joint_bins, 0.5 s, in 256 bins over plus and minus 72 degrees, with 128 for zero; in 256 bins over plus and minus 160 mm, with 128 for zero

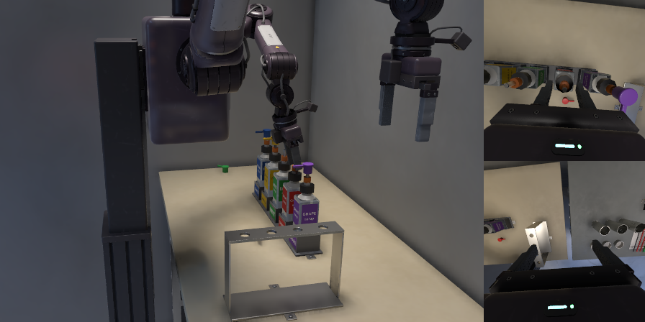R joints 4 136 3 114 -74 44 120, 376 -401 450, 0 0 -100, 0 -100 0, 110. L joints 109 35 -119 134 -68 -15 4, 369 120 223, 25 0 -97, -1 -100 0, 46. Torso joints 818. Base. Camera -83 -1129 634, 22 93 -29, 97 -23 1

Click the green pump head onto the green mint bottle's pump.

128 128 128 128 128 128 128 255 143 148 130 122 124 150 99 107 128 128 128 128
